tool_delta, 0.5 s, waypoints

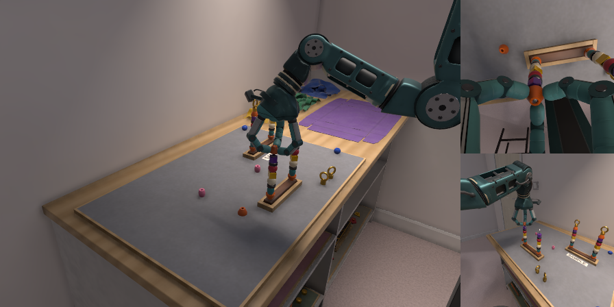R 115 347 713, 0 100 0, 97 0 24, 19, tips 0 -20 136, 14 8 136, -15 8 136. Base. Camera 510, 1 44 90, 100 -2 0

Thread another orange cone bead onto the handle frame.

R500500508500500500485t500503499i497496497m503496497
